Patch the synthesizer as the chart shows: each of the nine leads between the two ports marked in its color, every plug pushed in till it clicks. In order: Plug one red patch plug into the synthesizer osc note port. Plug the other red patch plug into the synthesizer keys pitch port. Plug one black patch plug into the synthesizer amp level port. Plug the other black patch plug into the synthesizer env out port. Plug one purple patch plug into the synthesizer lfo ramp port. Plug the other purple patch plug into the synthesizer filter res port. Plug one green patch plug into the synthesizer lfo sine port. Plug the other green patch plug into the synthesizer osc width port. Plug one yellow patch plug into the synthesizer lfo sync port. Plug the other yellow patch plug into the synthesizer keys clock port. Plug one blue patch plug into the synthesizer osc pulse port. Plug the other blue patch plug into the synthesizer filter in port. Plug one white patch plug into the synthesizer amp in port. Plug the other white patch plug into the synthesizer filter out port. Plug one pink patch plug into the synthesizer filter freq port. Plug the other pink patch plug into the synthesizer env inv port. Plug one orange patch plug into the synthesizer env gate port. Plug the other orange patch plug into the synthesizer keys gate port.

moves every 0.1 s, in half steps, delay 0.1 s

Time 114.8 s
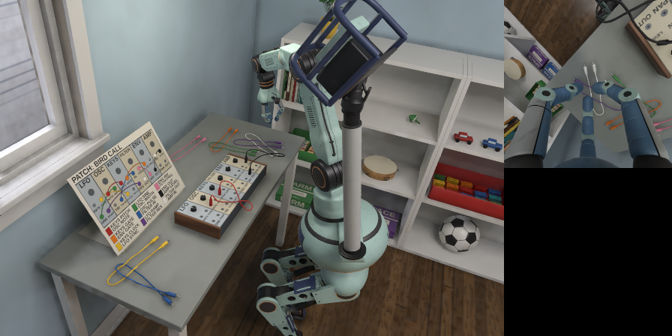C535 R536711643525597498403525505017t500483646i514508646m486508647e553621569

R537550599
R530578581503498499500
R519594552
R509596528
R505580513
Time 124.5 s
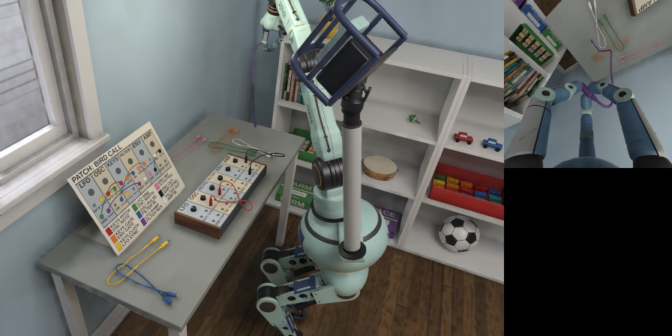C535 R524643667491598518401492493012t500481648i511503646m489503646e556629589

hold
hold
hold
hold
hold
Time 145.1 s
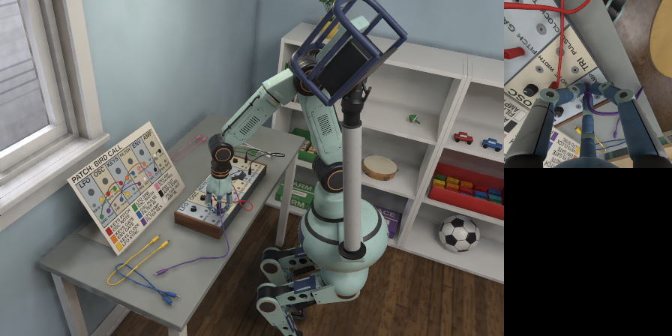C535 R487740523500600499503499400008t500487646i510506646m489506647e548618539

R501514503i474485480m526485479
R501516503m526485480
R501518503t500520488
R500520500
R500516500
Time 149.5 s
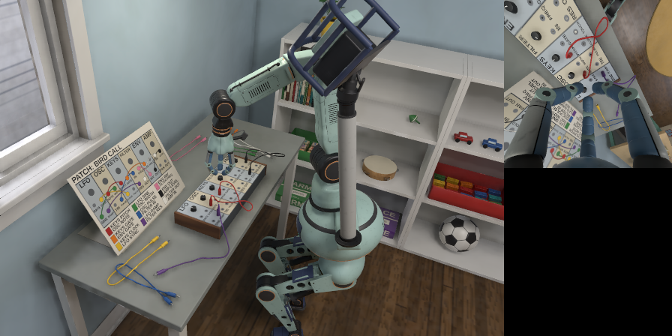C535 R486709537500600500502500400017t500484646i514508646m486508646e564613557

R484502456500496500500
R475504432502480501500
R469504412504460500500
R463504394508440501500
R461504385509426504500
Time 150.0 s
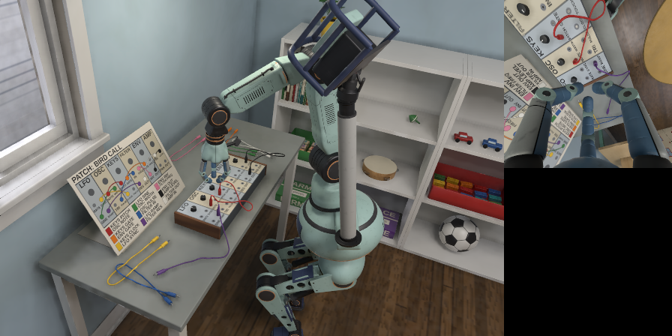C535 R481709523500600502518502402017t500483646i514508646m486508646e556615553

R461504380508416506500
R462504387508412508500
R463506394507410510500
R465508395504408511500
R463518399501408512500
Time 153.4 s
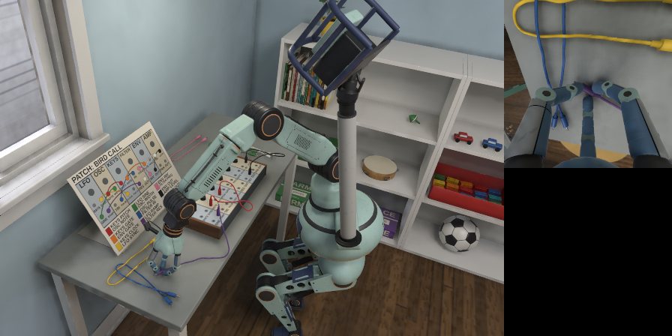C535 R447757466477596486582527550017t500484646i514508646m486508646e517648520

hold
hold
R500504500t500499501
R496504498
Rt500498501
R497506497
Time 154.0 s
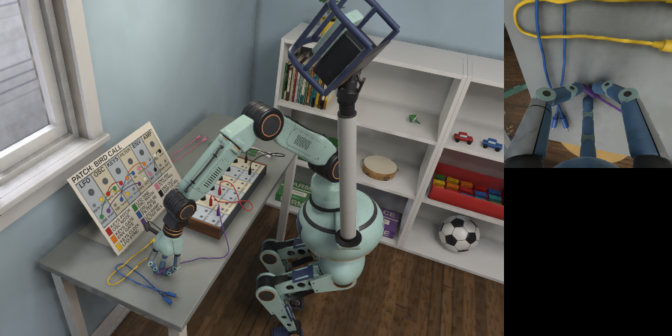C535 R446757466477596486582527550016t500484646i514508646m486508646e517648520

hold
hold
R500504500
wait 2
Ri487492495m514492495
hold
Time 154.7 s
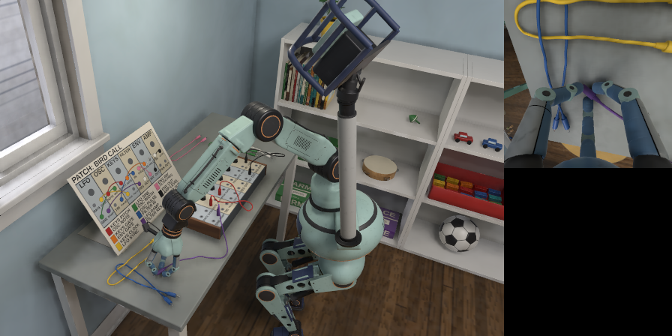C535 R446758466477596486582527550017t500483646i514508646m486508646e517649520

Ri486492494m514492494
Ri484493493m516492492
Rt500501500i484495492
Rt500502500i484496493m516495492
Rm516496492
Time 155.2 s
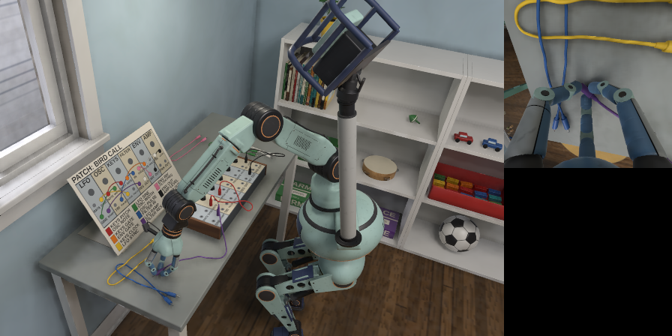C535 R446758466477596486582527550012t500481647i511503647m489503646e517649520

hold
hold
R513492510
R528476521501502498500
R545454533503512493500
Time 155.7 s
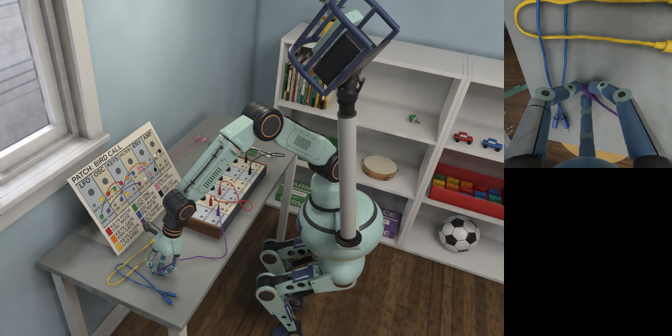C535 R447757467477596486582527550012t500481648i511503647m489503647e517648520

R556440542507520488500
R564432548509528484500
R572426551509536480500
R573424552508542477500
R571426553507544475500
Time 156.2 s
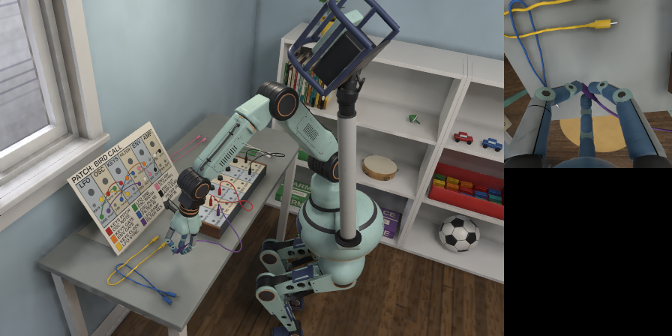C535 R463741478485599495593516532012t500481648i511503647m489503647e529633529

R570424555507548470500
R569426556504550467500
R569428561500552465500
R565434570497552466500
R557444584496556465500
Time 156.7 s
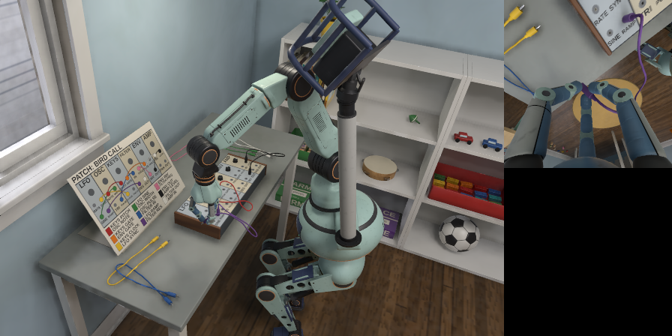C535 R483722493510599499599490488012t500481648i511503647m489503647e540623540

R548458595493556466500
R538474608488554468500
R527488617485554469500
R521496623482554472500
R518500619482550477500
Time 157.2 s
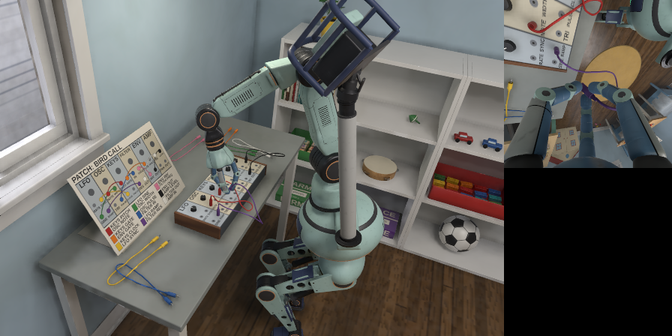C535 R496712519532592477573460445012t500481648i511503647m489503647e551617553

R518502619481548479500
R519506622480546480500
R519524617480542485500
R518544604483538488500
R518568580484532491500
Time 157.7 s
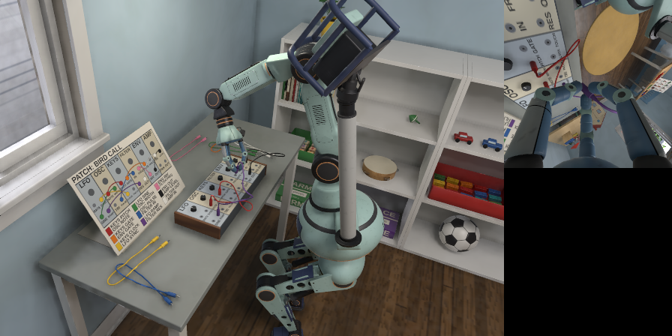C535 R500712547531579448539439431012t500481648i511503647m489503647e551617561

R513582556488524493500
R509578530493514495500
R505560513498506499500
R504542506
R503528503
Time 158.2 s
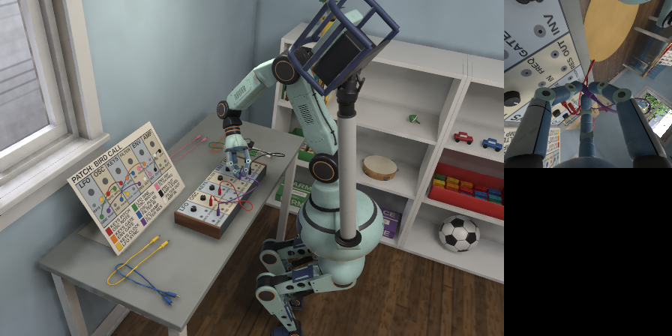C535 R504732563522570432519429432012t500481648i511503647m489503647e539624572

R500514500
R500506500
R500502500
hold
hold
R497508501502500496500
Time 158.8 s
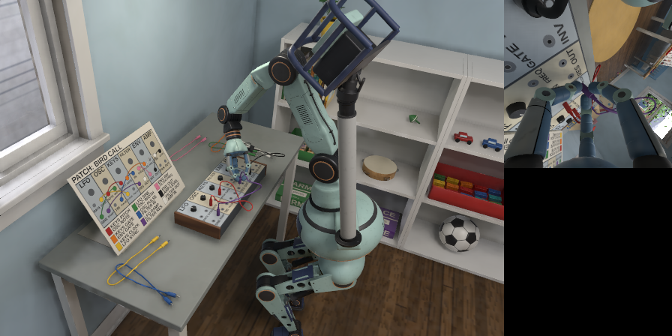C535 R504736563522571433519429432012t500481648i511503647m489503647e537626573

R496516500502500495500
R496516500
R497512501
R500510500
R500508500
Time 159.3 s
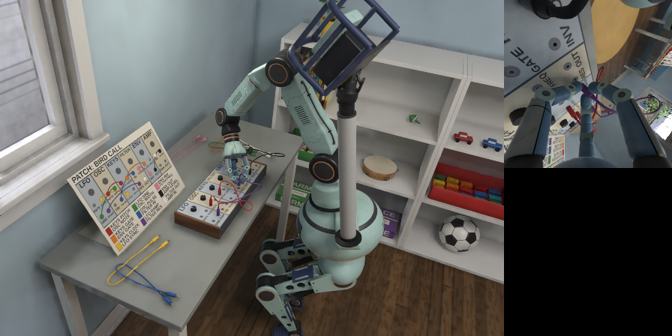C535 R503739563524571434517430431012t500481648i511503647m489503647e534627574

R500506500
hold
hold
R500502500
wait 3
R499504502
hold
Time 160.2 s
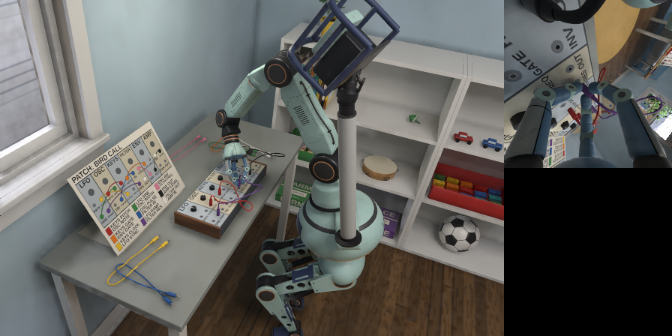C535 R503740563524571434517430431012t500481648i511503647m489503647e533628574

R501506503
R501508503
R499508502
R500506500
R500506500
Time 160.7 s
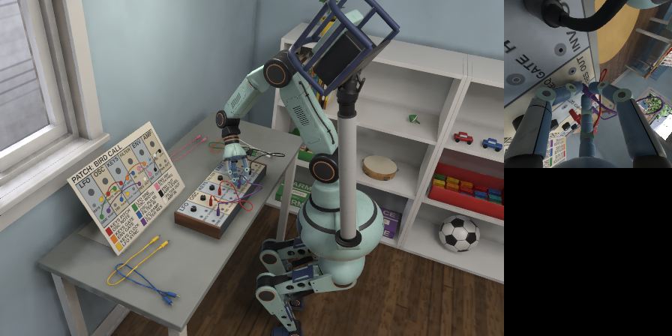C535 R503741564524571433517429431011t500482647i511503647m489503647e533629575

hold
hold
hold
hold
R500502500508500501500i492498496m508497496
R501500498519500506500i499500500m501500500
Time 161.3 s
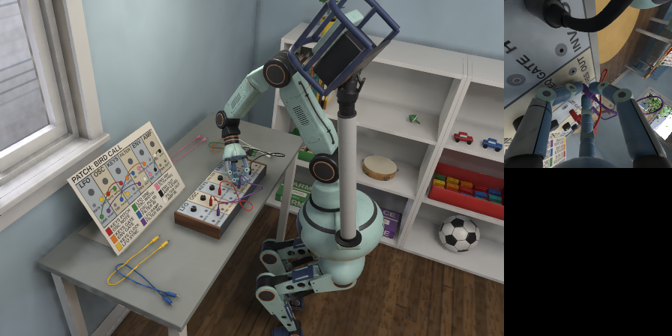C535 R503741564524571434517430431011t500482647i511504647m489504647e533629575

R501496494537500514500t500498500i502501500m498501500
R501494492552498521500t500495500i503502500m497502500
R504492491560498522500t500495500i507505499m493505499
R505490489562498523500t500499499i506505499m494505499
R502492490556498522500i503504500m496504500
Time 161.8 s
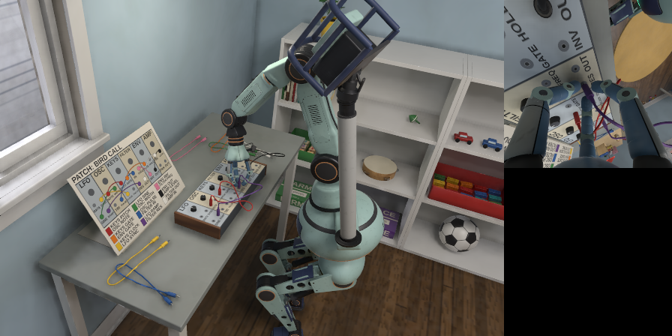C535 R504741563512595470526468409022t500478647i516507647m484507646e548618563

R500494491544498519500i500502500m499502501
R498496495527500512500
R499498497515500506500
R501500498505500502500m501500500
R500500500
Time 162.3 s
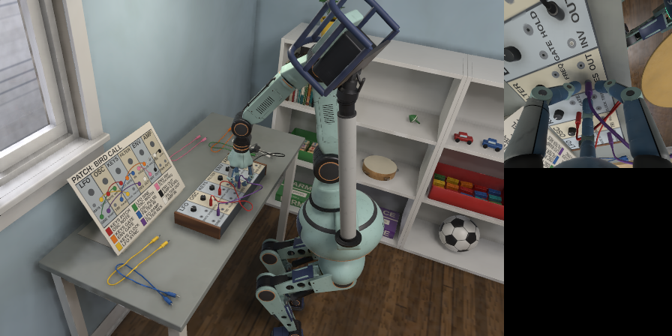C535 R503740562500600500529500404025t500479646i518510647m482510647e562614557

hold
hold
R502502501t500504501i495497500m505497500
R501502503
R501502503t500505500i495497500m506497500
Rt500506499i495497499m506497499
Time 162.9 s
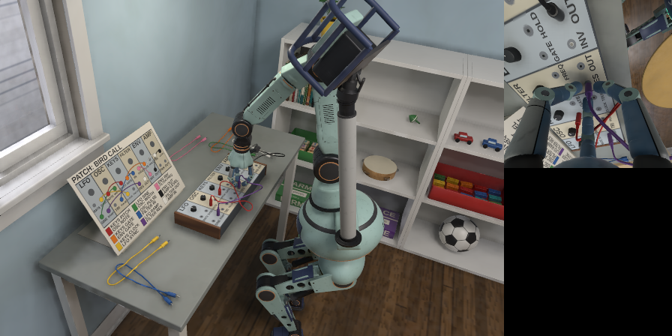C535 R504740563500600500529500404018t500482647i515508647m485508647e562614557

Rt500506499i495497499m506497499
Rt500505500i499500500m503498500
Rt500504500m501500499
Rt500507496i488494493m512494493
R500506500t500514491i478487485m522488485
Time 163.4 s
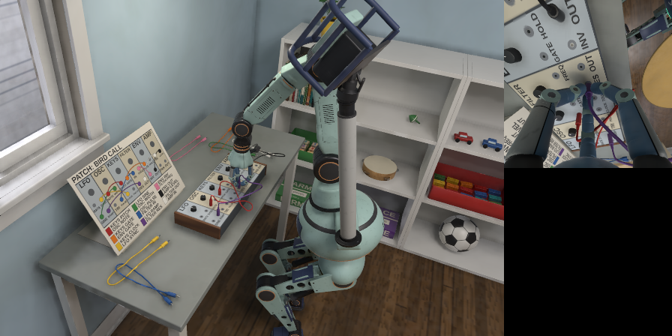C535 R504740563500600500529500404009t500489647i512507647m489506648e562614557

R500510500t500514491i477487485m522487485
R499514502t500515491i477487484m522488484
R499516502t500516490i475486482m524487482
R499518502t500518489i473485480m527486480
R502520501t500519488i472485479m528485479
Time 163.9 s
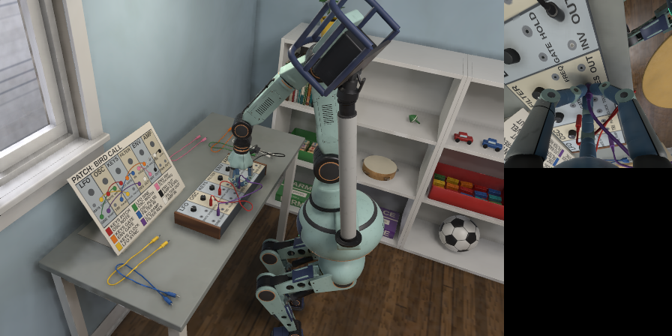C535 R503742563500600500529500404005t500490645i511505646m491505646e561614557

hold
hold
R500508500
R500504500
hold
hold
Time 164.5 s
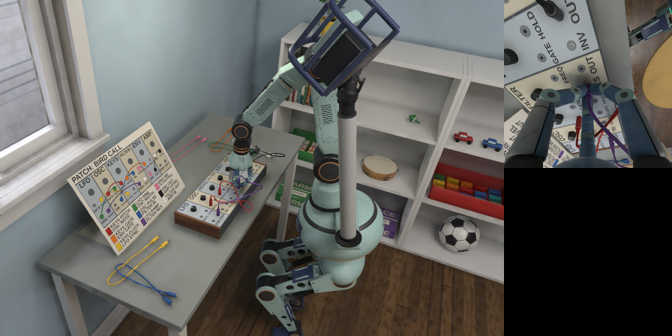C535 R504742563500600500529500404005t500490645i511506646m491504646e560614557

R499502502t500515491i478488485m522488485
R499500502t500505497i492496496m508496496
R500490500t500499500i501500500m499500500
R500476500t500497500i502501500m498501500
R500456500i502501499m498501499
R501442503
R501444507t500498500i501501500m497502500
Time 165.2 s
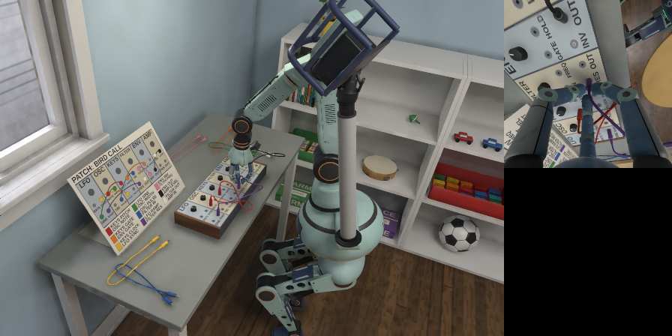C535 R503737563500600500529500404010t500488645i513507646m489505646e565613557

R503446514501504498500t500497501i501501501m497502501
R506436527503514499500t500497501m498502501
R508424543504528500500
R511430570504540500500
R513444595506550501500t500499501
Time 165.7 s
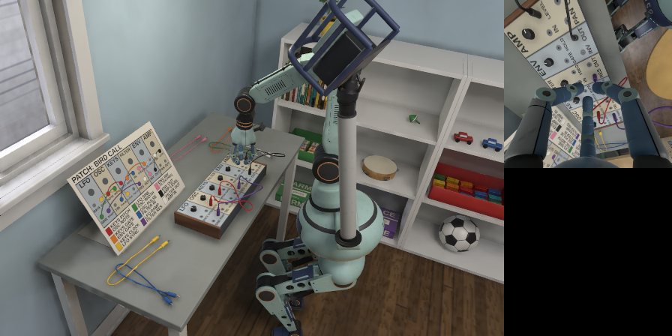C535 R505717571499600502514502401016t500484646i514508646m486508647e578611554

R516466612509558500500
R518486619510566498500
R519498622511570496500
R519502622511572494500
R517502621510574493500
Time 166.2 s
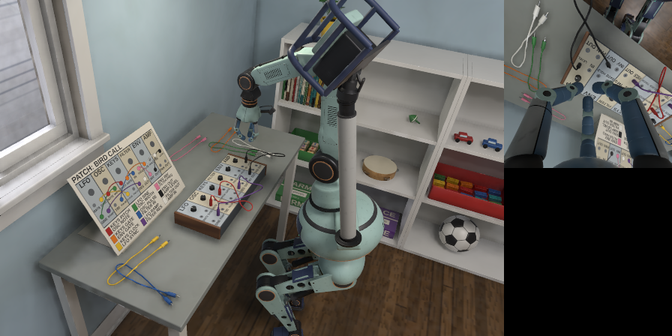C535 R510711601504600508457508410017t500483647i514508646m486508647e573612551

R517502625510578493500
R518504624510576491500
R519504622508574491500
R519512622507572490500
R518526619504570491500
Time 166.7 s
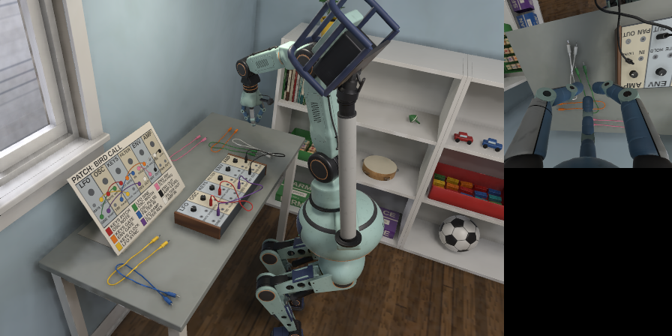C535 R515711631515599507413517454017t500483647i514508646m486508647e557616565

R513554604504564491500
R511580584503558493500
R508596556503550493500
R504596530502538495500
R502584516502526496500
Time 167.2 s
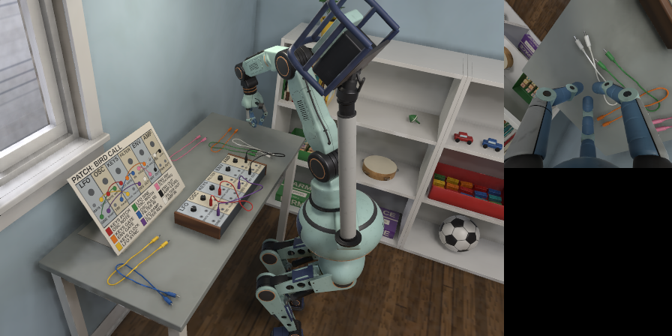C535 R519729656526597496404526512017t500483647i514508646m486508647e543628590

R501564507501514498500
R500544504
R501524503
R500512500
R500506500
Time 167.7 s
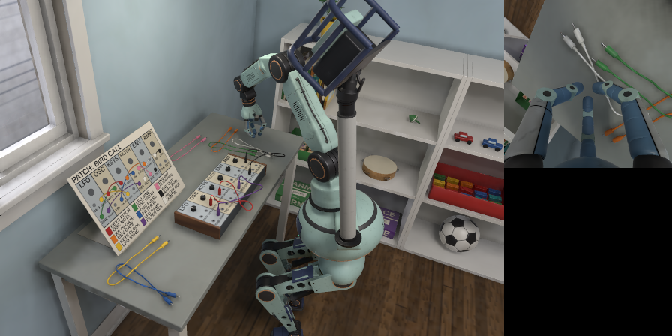C535 R520742658527596494406527521017t500483647i514508646m486508647e539635598

hold
hold
hold
R496514483500502500500
R494530469500504500500
R494544464500506500500
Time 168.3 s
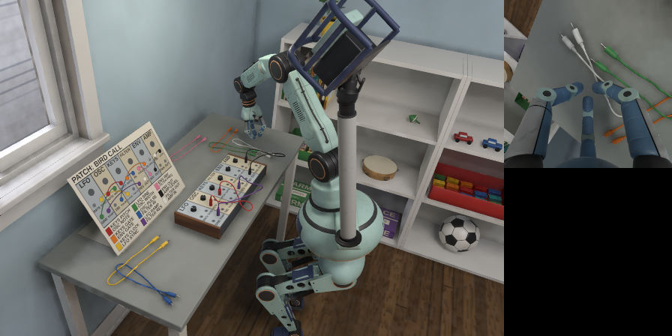C535 R519744657526596494406527521017t500483647i514508646m486508647e538635598

R494550469
R496548479499502502500
R498538490
R500528496500502500500
R500516500
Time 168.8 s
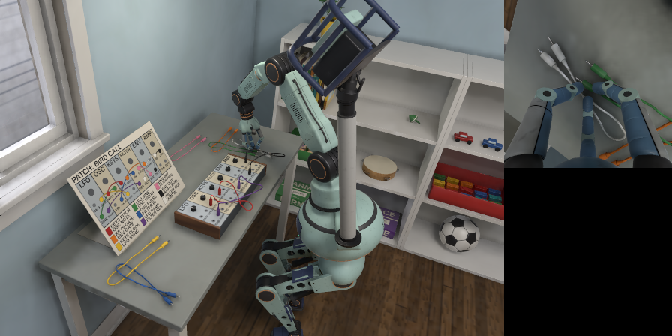C535 R518754650526596493407527524017t500483647i514508646m486508647e535638598

R500508500
hold
hold
hold
hold
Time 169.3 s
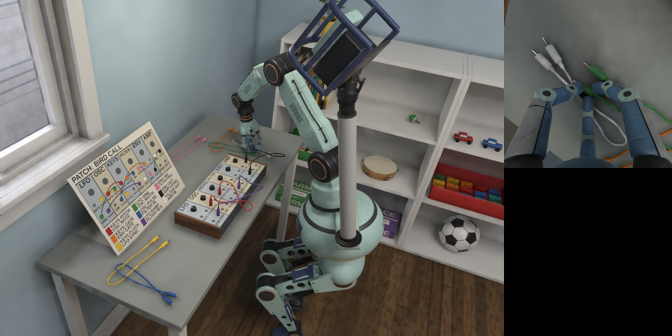C535 R518757650526596493407527525017t500483647i514508646m486508647e534638599

R501504498
R503504497
R505504498
R507504499t500499500
R507504499
R505504498t500497501
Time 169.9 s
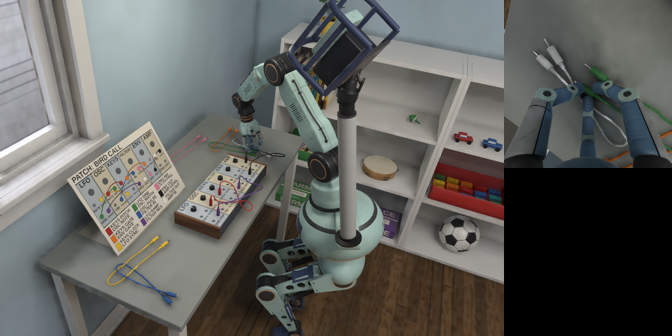C535 R518757649526596493407527525016t500485646i514508646m486508647e535638599

hold
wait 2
Rt500498501
hold
Rt500497502
hold
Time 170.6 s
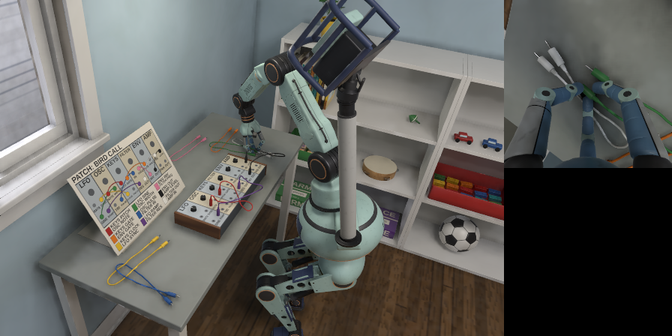C535 R519757649526596493407527525017t500484646i514508646m486508647e535638599

hold
hold
Rt500502499
Ri500501500
Rt500502499m499501500
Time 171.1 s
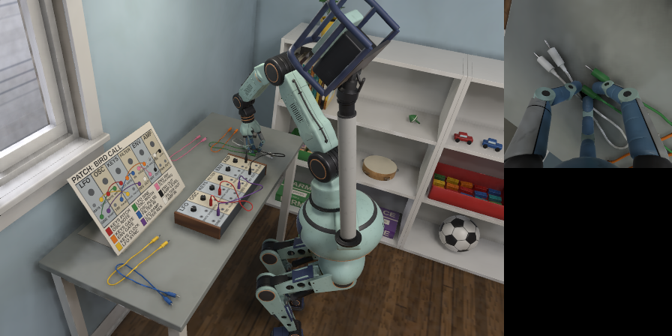C535 R519758649526596493407527525018t500481648i514508646m486508647e535638599

Rt500502499
Ri501501500
hold
hold
Ri501501501
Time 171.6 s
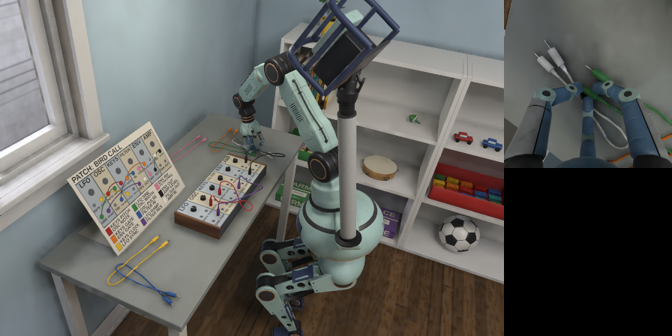C535 R519758649526596493407527525017t500483646i514508646m485508646e535638599

Ri497498500m503499500
Ri487492495m514492495
Ri486492495
Ri486492494m514492494
Ri484494492m516493491
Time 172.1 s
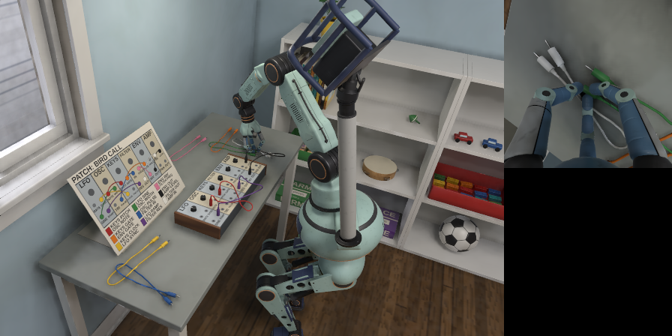C535 R519758649526596493407527525010t500483647i510504645m490504646e535638599

Ri485496493m515496493
hold
Ri485498493m515498493
hold
hold
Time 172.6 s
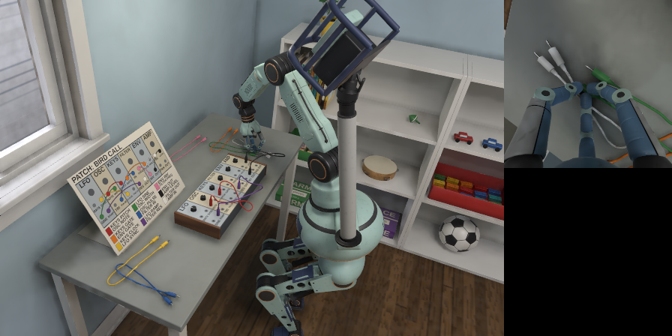C535 R519758649526596493407527525008t500482647i509501646m491501646e535638599

Rt500501500i490498496m510498496
Rt500501500i498500499m502500499
Rt500498500i501501500m499501500
Rt500496500i503502500m497502500
Rt500493500i508505500m492505500
Rt500491499i513511500m487510500
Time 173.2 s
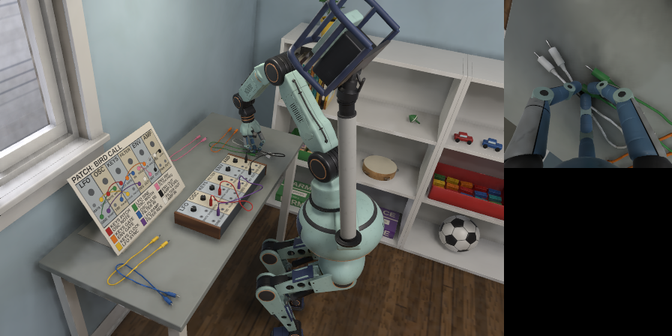C535 R519758649526596493407527525013t500479647i511502646m489502646e535638599

Rt500497500m489510501
Rt500501500i506507501m495506501
Ri503504501m499503501
hold
R500500500i501503501m500503501
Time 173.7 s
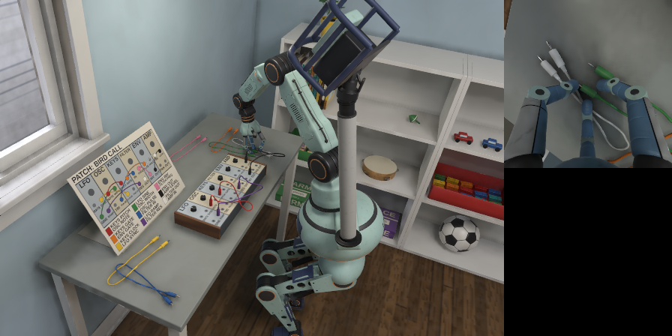C535 R519758649526596493407527525032t500475647i522511646m479510646e535638599

R500498500
R500496500
R500492500i500501501
R500486500i499499500m499500500
R499480502i499498500m500499500
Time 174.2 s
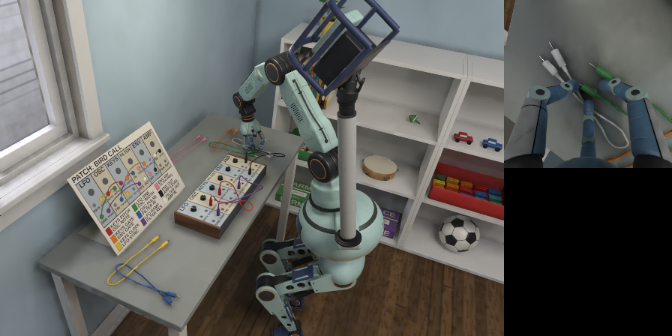C535 R519756649526596493407527525034t500476647i522514647m479513647e535637598

R500478500
hold
R500496500
hold
hold
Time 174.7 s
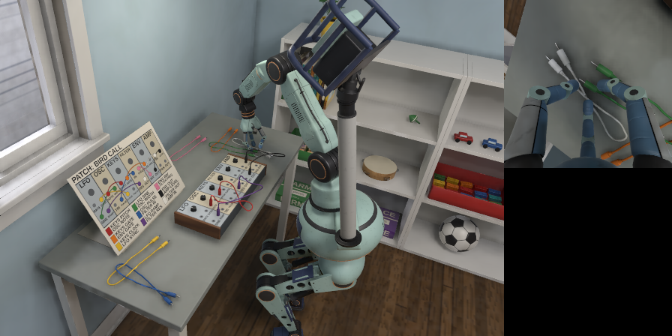C535 R519753649526596493407527525033t500476647i521512647m479512647e537636597

Rt500506500i495497500m505497500
hold
Rt500506500i495497500m505497500
Rt500503499i497498499m503498499
Rt500507497i491495496m509495496
Rt500501500i498499500m501499500
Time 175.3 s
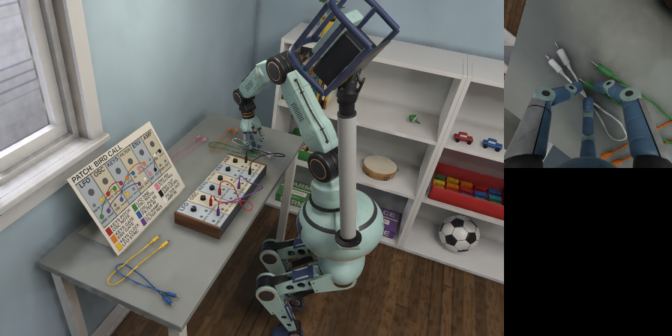C535 R519753649526596493407527525020t500482647i516509647m484509647e537636597

hold
R500498500i503502502
R500492500
R500484500
R501474503
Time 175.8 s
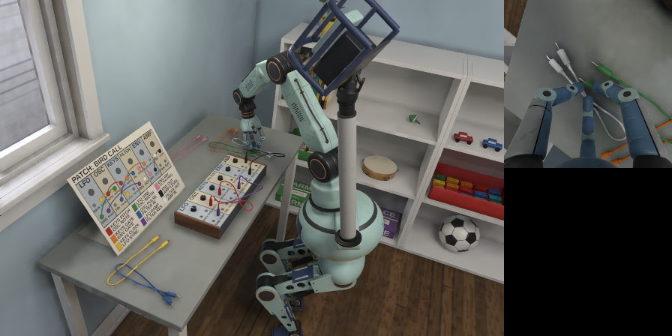C535 R519752649526596493407527525016t500484647i514508647m486508647e537635597

R500466509
R500464515
R499468528
R498478534
R499490528
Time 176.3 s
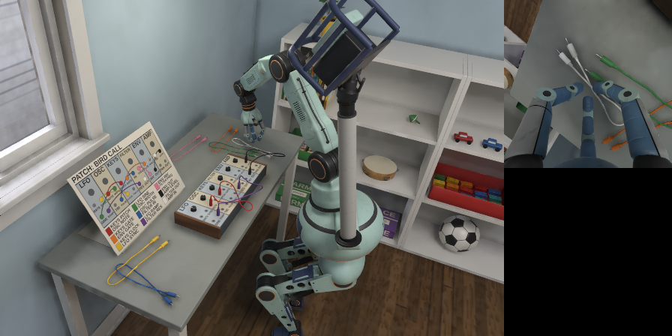C535 R519743653526596493407527525017t500484647i515508647m486508647e539633596

R498498519
hold
R498500504
hold
hold
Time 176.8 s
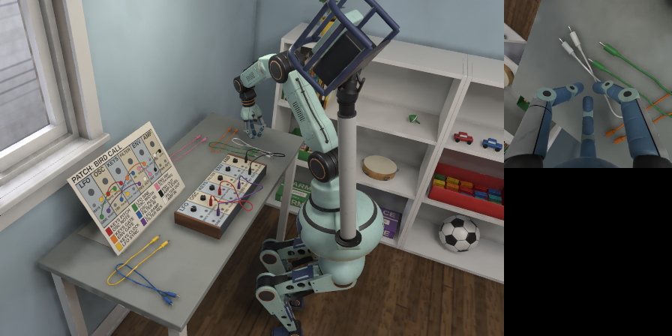C535 R519742657526596493407527525017t500484647i515508647m486508647e539635598

hold
R500514485
R498532469500498500500
R497544466
R498550471
R498548480
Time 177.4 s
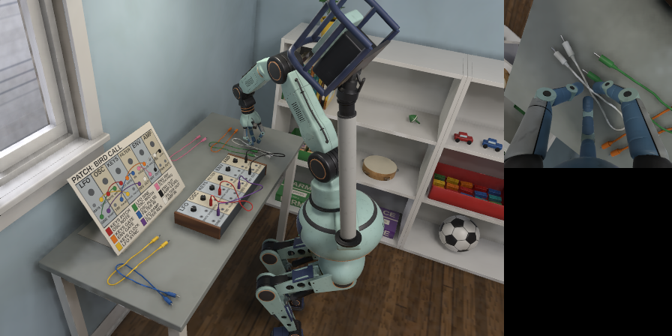C535 R519750651526596493407527524017t500484647i515508647m486508647e537635597

R500538491
R499526497
R501516498
R500508500
Rt500499500
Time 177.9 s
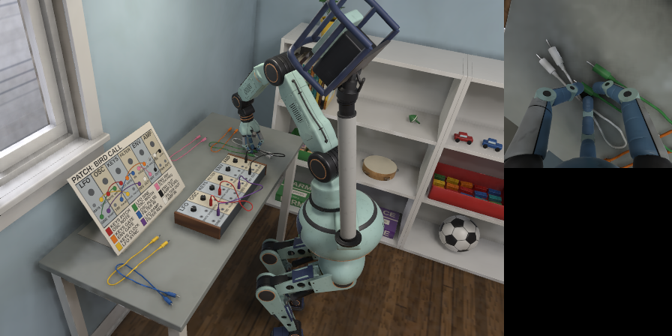C535 R518757649526596493407527524017t500484646i515508647m486508647e535638599

R500504500
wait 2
R501504498t500499501
hold
R503504497
R505506498
